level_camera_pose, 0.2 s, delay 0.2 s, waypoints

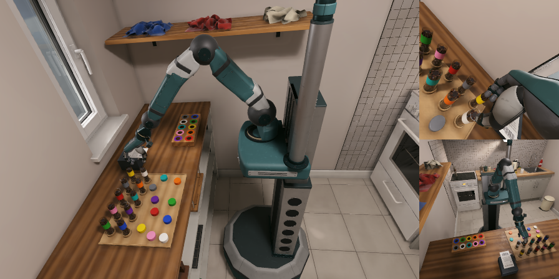R -405 710 768, 0 100 0, -100 0 -3, 38, tips 15 20 124, 21 73 125, 4 73 125. Base. Camera 870, -6 62 78, 100 10 0
R399677442500600500400500497038t500500500i500500500m500500500 B500500500

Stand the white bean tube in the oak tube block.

R399683444500600500400500497038i500500499
